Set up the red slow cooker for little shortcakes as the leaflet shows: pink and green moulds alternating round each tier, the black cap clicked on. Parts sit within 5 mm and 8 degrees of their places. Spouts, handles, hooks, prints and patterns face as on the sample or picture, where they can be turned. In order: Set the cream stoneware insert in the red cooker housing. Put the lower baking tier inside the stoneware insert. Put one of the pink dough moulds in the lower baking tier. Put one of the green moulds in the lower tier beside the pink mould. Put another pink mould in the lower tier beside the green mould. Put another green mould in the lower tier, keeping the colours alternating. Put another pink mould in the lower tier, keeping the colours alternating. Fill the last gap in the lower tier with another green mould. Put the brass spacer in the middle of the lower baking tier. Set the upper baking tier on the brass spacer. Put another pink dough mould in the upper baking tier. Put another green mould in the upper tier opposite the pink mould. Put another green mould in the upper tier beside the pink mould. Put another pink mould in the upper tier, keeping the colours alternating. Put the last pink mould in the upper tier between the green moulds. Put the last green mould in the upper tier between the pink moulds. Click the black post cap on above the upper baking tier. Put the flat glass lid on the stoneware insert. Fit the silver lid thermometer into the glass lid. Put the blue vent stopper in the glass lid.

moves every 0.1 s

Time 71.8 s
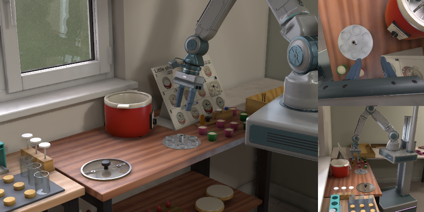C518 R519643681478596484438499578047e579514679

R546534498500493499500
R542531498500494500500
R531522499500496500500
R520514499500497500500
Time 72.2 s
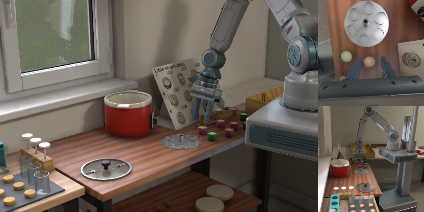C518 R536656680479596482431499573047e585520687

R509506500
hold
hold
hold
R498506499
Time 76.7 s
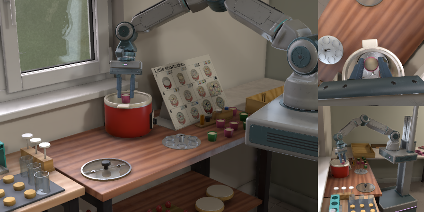C518 R467632676497596474401500512034e549540678

R501544500
R501546500
R500539500
R500529500
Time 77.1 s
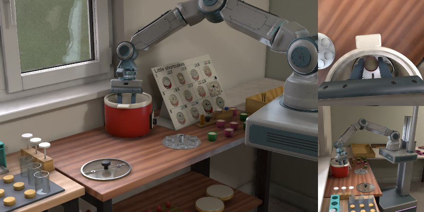C518 R467649676497596474401500512034e545550679

R500519500
R501512500501500500510
R500506500501500500508
hold
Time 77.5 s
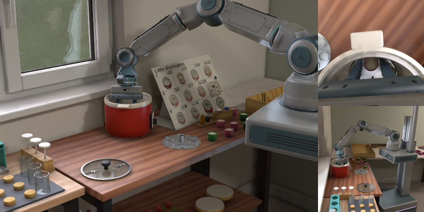C518 R467653676497597475401500512042e544553679

hold
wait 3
R500492500
R500483500
R500470500
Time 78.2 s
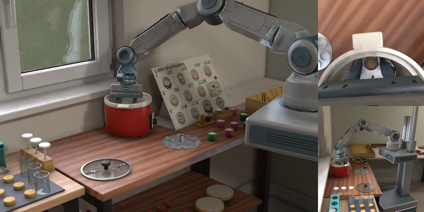C518 R467650676497597475401500512042e545551679

R500461501
R503458504501502500500
R508461507502505500505
R521468508505509499500
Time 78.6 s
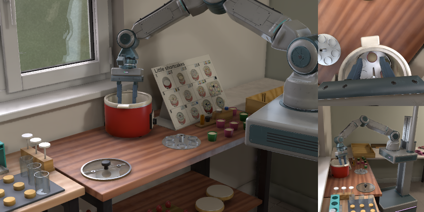C518 R469635677496597476401500515047e549541678

R534475506507512498500
R549486502509515498500
R557496497510517497500
R561507494511518496500
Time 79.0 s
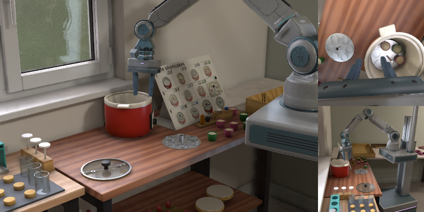C518 R486629678495599488406499534047e560521673

R560513491510518495500
R559519489510518495500
R558522489510518494500
R556525489509517493500
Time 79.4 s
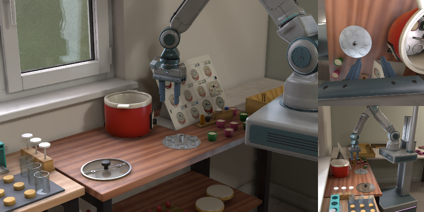C518 R509635673500600503417499556047e564510661

R555528489509517492500
R555530490508518492500
R554531490508518492500
R551531492507517492500
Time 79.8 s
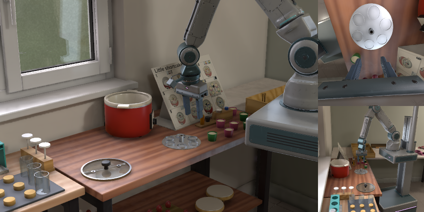C518 R531647669512599512433499575047e557509651

R546528493507515492500
R534521494505512494500
R521513496503508496500
R510506498
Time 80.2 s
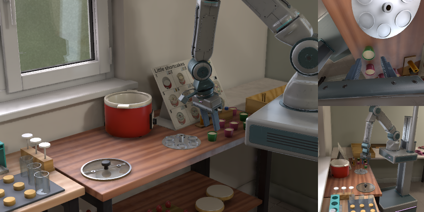C518 R545656666523596516447499585047e548515644

hold
hold
hold
R499506500
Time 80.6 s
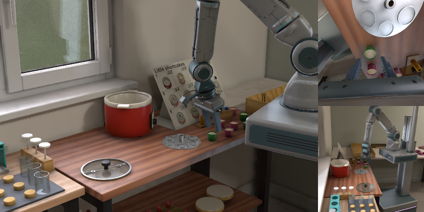C518 R546657666523596516448499585047e547515644

R499512499
R499516499
R500514499
R501509499
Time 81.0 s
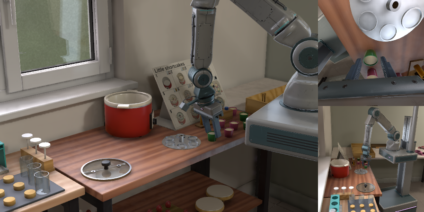C518 R546662665523596516448499585047e543520643

hold
R500500500
R500500500500500500485
R500500500
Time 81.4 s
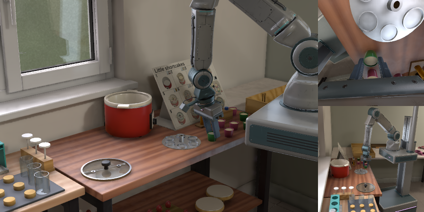C518 R546663665523596516448499585034e542520643

hold
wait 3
R500493500
R499485500
R496473501500503500500
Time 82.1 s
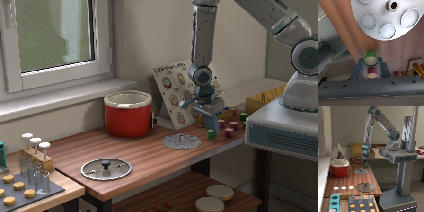C518 R545659665523596516448499585034e544518643

R491465502500507500500
R482463504500513500500
R474467506500517500500
R467472507500520500500
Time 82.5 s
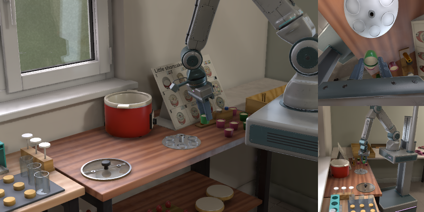C518 R538645667526596511465498594034e555509646

R464475508500521500500
R462477508500521500500
R461479508500520500500
R461481509500520500500
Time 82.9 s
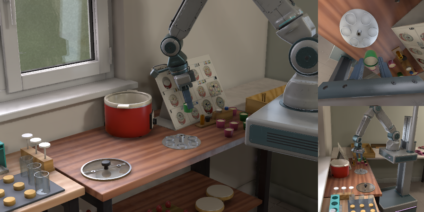C518 R523636671528596504493498600034e555509648

R460482509500520500500
R460483509500520500500
R459484509500520500500
R459486509500520501500
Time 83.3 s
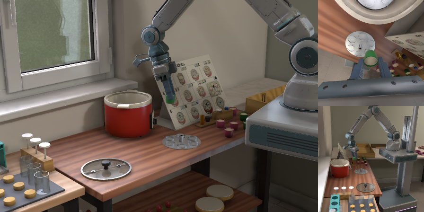C518 R509630674528596497517499599034e551514650

R457488510500520501500
R457490509500520500500
R457494509500520500500
R459498509500519500500
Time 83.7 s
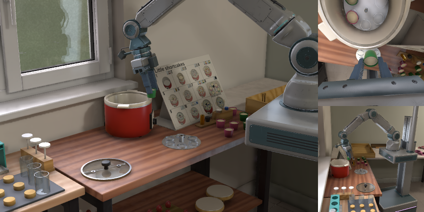C518 R490625679525596488547499588034e544523652

R463501509500517501500
R473502506500512501500
R483501504500507501500
R493500502500503500500
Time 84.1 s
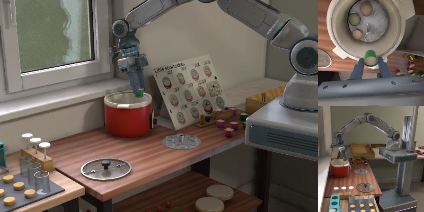C518 R480625681522596484559499580034e538532655

hold
hold
hold
R500500500
R500503500
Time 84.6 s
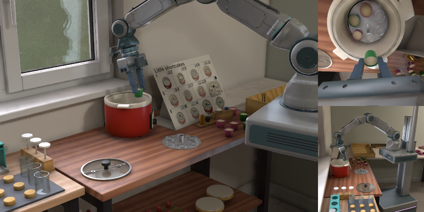C518 R480626681522596484560499580034e538533655

R500508499
R500518499
R500530499
R500540499
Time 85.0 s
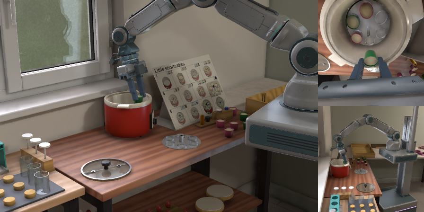C518 R480634681523596484560499580034e536536655

R501546499
R500543499
R500534500500501500500
R500523500
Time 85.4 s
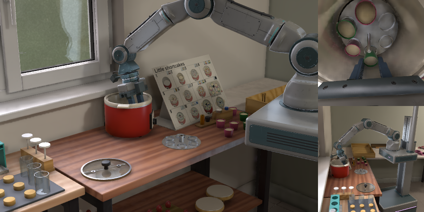C518 R479650681523596484560499580034e532545657

R501515501500500500500
R501509500500500500508
hold
hold
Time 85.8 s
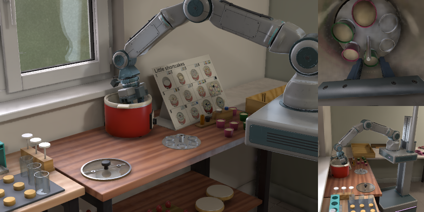C518 R480653681523596484560499580042e531548658

hold
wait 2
R500493500
R499485501
R499472501
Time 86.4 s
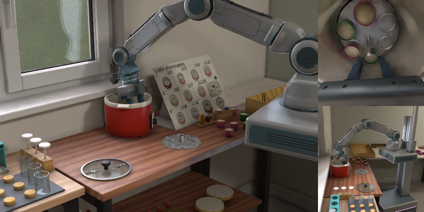C518 R479649681523596484560499580042e532546657

R500464500
R500460502
R501463503500500500505
R507469508
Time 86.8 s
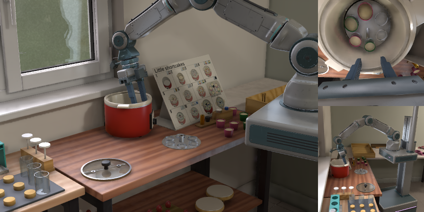C518 R480634682522596484560499580047e535538656

R517476511
R533485515
R545494516
R552503516
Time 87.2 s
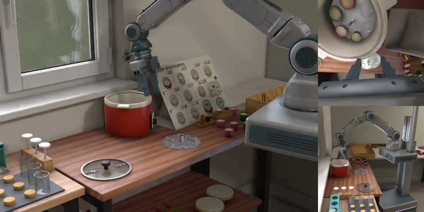C518 R491629686522596484560499580047e543528658

R554509514
R554515512
R554517511
R553520510
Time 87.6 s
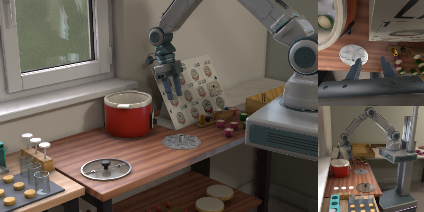C518 R515636692522596484560499580047e551520661

R552522509
R551524508
R551525508
R551526508
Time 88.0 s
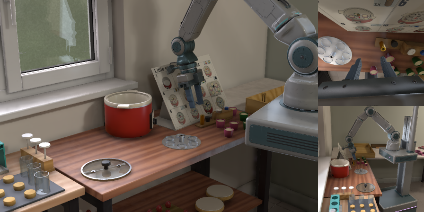C518 R536645694522596484560499580047e557518666

R550526509
R546524508499500500500
R541521507
R530515506
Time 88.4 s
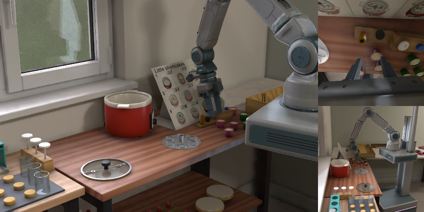C518 R554655697522596483560500580047e562520673

R519509504
R509504502
hold
hold
hold
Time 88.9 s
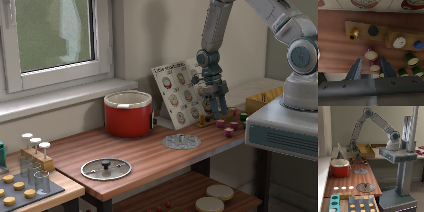C518 R557657698522596483560500580047e563521675

R501506500
R502512499
R502516499
R501514499
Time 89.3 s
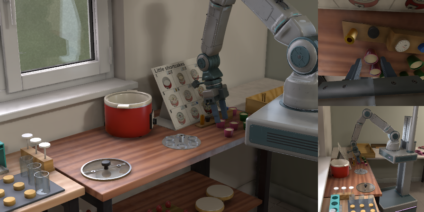C518 R558661698523596483560500580047e562524677

R501509500
R500503500
hold
R500499500500500501485
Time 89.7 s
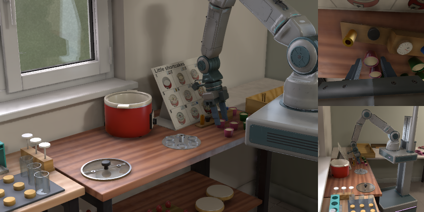C518 R558663698522596483560500580041e561526678

hold
hold
hold
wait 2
R500493500
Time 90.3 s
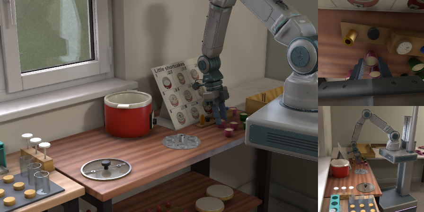C518 R558662698522596483560500580034e562525678

R499485500500499500500
R495472500500497500500
R489464499500494499500
R476461498500488500500
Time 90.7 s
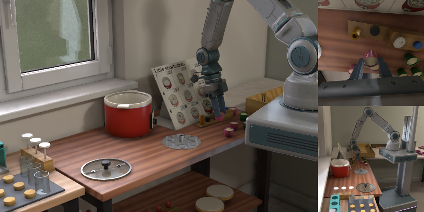C518 R556653698523596484557500582034e564519673

R464463497500482500500
R454468496500480500500
R450472495500479500500
R449476495500479500500
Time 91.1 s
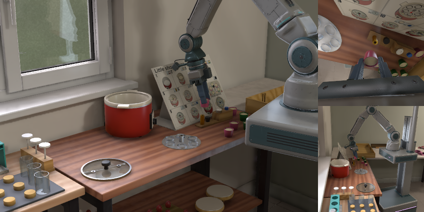C518 R539640696526596491534500594034e562513665

R448478495500479500500
R447480495500480500500
R446481494500480500500
R446483495500480500500
